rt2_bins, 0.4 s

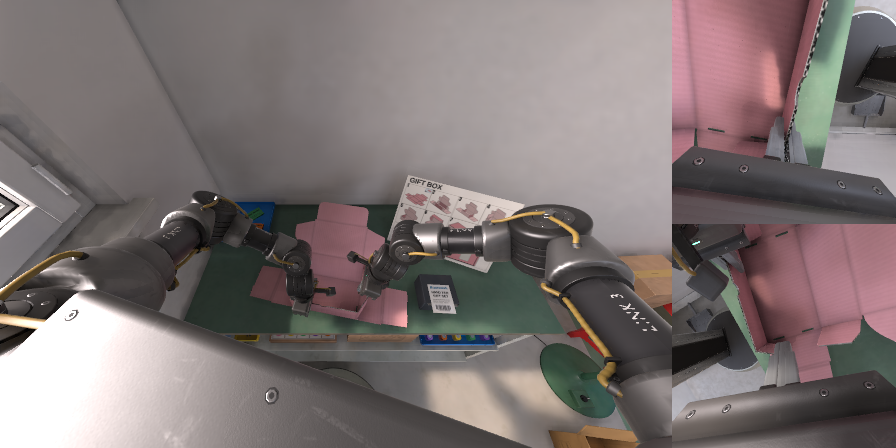R 428 28 929, -1 27 -96, 100 3 0, 0. L 354 195 828, 2 1 -100, -100 -8 -2, 3. Base. Camera 121 22 1626, 60 18 -78, 29 -96 0

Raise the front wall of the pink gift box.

0 128 128 128 128 128 128 255 126 122 127 127 128 123 255 128 128 128
